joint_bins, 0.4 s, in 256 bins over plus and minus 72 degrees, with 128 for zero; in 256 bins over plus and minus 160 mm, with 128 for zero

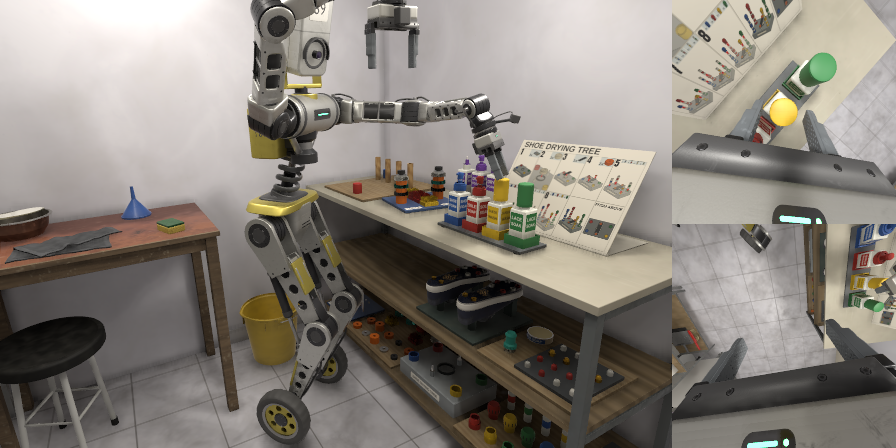R joints 155 31 -128 76 -41 107 68, 406 -225 1291, 0 0 -100, 57 82 0, 110. L joints 86 9 -79 53 -112 76 34, 652 50 985, 40 -8 -91, -18 -98 0, 56. Torso joints 413. Base. Camera 704 -1265 1231, -39 87 -30, 92 39 -4

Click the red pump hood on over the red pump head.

128 128 128 128 128 128 128 255 126 156 131 171 133 132 124 131 128 128 128 128
